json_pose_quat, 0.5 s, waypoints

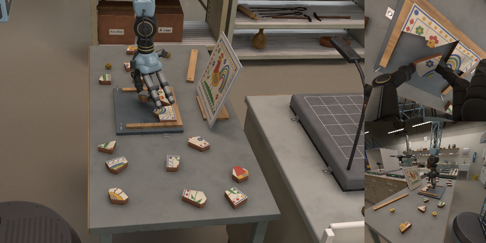R 586 203 75, 2 -3 -100, 46 -89 3, 45, tips 0 -35 175, 30 125 157, 0 34 179, -30 126 155. Base. Camera 350 -1277 1013, 21 79 -58, 98 -21 7
{"arm": {"position": [0.586, 0.203, 0.075], "rotation": [0.017, 0.971, 0.238, 0.004], "gripper": 0.045, "thumb": [0.000, -0.035, 0.175], "index": [0.030, 0.125, 0.157], "middle": [0.000, 0.034, 0.179], "ring": [-0.030, 0.126, 0.155]}, "base": [0.000, 0.000, 0.000]}

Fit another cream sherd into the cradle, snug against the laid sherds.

{"arm": {"position": [0.585, 0.205, 0.062], "rotation": [0.016, 0.972, 0.233, 0.004], "gripper": 0.030, "thumb": [0.000, -0.028, 0.174], "index": [0.030, 0.127, 0.154], "middle": [0.000, 0.023, 0.176], "ring": [-0.030, 0.126, 0.156]}}
